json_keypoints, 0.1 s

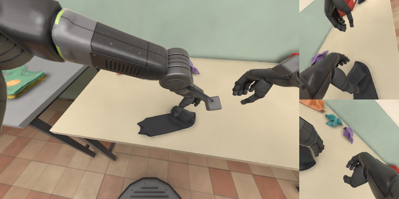R 446 -326 137, 0 0 -100, 100 -1 0, 25, tips 15 27 124, 21 67 125, 4 67 125, -13 68 121, -28 69 110. L 443 -150 73, -2 2 -100, -53 85 3, 87, tips 15 4 124, 21 -98 126, 4 -97 126, -13 -98 122, -27 -96 107. Base. Head 0 34. Camera 206 -3 397, 66 0 -75, 0 -100 0
{"right": {"points": [445.6, -325.9, 257.2, 423.0, -325.9, 137.3, 468.1, -326.2, 137.2], "thumb": [14.9, 26.7, 124.2], "index": [21.0, 66.9, 125.4], "middle": [4.0, 66.8, 125.2], "ring": [-12.6, 67.6, 121.3], "little": [-27.5, 69.4, 109.6]}, "left": {"points": [445.3, -153.1, 192.6, 415.2, -104.9, 74.2, 471.5, -195.7, 71.2], "thumb": [14.9, 4.2, 124.4], "index": [21.1, -98.1, 125.5], "middle": [4.2, -97.3, 125.5], "ring": [-12.5, -98.4, 121.7], "little": [-27.0, -95.8, 106.6]}, "base": [0.0, 0.0, 0.000], "head": [-0.001, 0.601]}

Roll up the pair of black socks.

{"right": {"points": [445.9, -325.7, 257.2, 423.2, -325.8, 137.2, 468.3, -326.1, 137.2], "thumb": [15.0, 26.1, 124.8], "index": [21.1, 67.7, 125.4], "little": [-27.5, 69.6, 109.7]}, "left": {"points": [445.7, -153.5, 184.4, 415.4, -104.9, 66.3, 471.2, -195.4, 62.7], "thumb": [15.0, 4.1, 124.4], "index": [21.1, -98.0, 125.6], "middle": [4.2, -97.5, 125.5], "ring": [-12.5, -98.7, 121.7], "little": [-27.5, -98.3, 105.4]}, "base": [0.0, 0.1, 0.000], "head": [-0.002, 0.601]}
